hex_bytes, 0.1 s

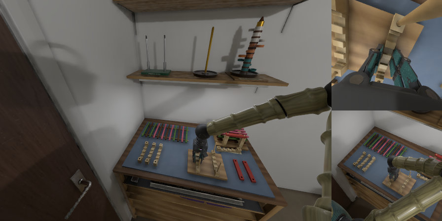R 209 642 469, 1 100 0, -98 1 20, 29. Base. Camera 693, 0 51 86, 100 0 0

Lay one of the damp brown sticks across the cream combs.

8047FC7C2800800800AC6800800800
